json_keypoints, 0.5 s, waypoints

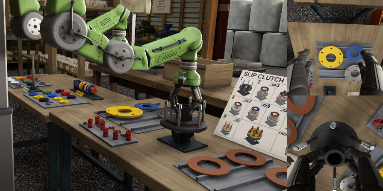R 517 -232 952, 0 0 -100, -50 87 0, 27, tips 19 -22 145, 18 21 146, -18 21 146, -18 -23 147. L 562 270 1037, 0 0 -100, 100 -1 0, 126, tips 18 74 147, 18 -74 147, -18 -74 147, -18 74 147. Base. Camera -318 -1005 1250, 62 75 -22, 78 -63 6
{"right": {"points": [517.2, -232.2, 1071.6, 529.0, -252.3, 951.6, 505.7, -211.7, 951.6], "thumb": [19.2, -21.8, 145.0], "index": [18.4, 21.1, 146.2], "middle": [-18.4, 20.9, 146.1], "ring": [-18.4, -22.8, 146.5]}, "left": {"points": [561.9, 269.4, 1156.6, 635.0, 269.2, 1036.6, 488.9, 270.1, 1036.5], "thumb": [18.4, 74.0, 146.6], "index": [18.4, -74.1, 146.5], "middle": [-18.4, -74.1, 146.5], "ring": [-18.4, 74.1, 146.5]}, "base": [0.0, 0.0, 0.000]}

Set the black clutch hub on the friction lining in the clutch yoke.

{"right": {"points": [517.1, -231.3, 1071.2, 529.4, -253.5, 951.3, 504.6, -210.2, 951.2], "thumb": [19.2, -23.1, 145.1], "index": [18.4, 23.3, 146.3], "middle": [-18.4, 23.3, 146.1], "ring": [-18.4, -23.9, 146.5]}, "left": {"points": [561.9, 269.5, 1156.5, 635.0, 269.2, 1036.5, 488.9, 270.2, 1036.4]}, "base": [0.1, 0.0, 0.000]}
